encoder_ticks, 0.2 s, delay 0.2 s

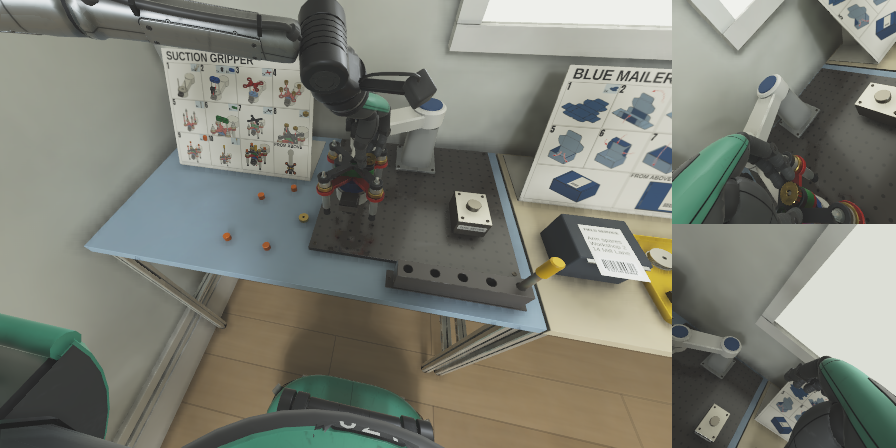R joints 117 45 -53 94 78 -114 42, 477 -213 498, 0 -1 -100, 100 0 0, 96, tips 15 -12 123, 21 106 124, 4 106 125, -13 107 122, -28 104 102. L joints 124 37 -113 112 74 -55 62, 516 37 194, 0 0 -100, -94 35 0, 28, tips 15 -26 124, 24 -69 125, 6 -68 126, -10 -39 64, -22 -40 57. Torso joints 231. Base. Head 11 45. Camera 138 16 481, 59 14 -80, 19 -98 -3
3379,2558,1440,3118,2932,750,2529,96,15,-12,123,21,106,124,4,106,125,-13,107,122,-28,104,102,3460,2470,764,3318,2891,1419,2756,28,15,-26,124,24,-69,125,6,-68,126,-10,-39,64,-22,-40,57,231,0,0,2048,2174,2559

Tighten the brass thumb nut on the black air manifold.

3380,2557,1440,3117,2931,750,2529,96,15,-12,123,21,106,124,4,106,125,-13,107,122,-28,104,102,3460,2271,776,3211,2922,1064,3323,28,15,-25,124,23,-69,125,6,-69,126,-10,-40,66,-22,-40,58,230,0,0,2048,2174,2559
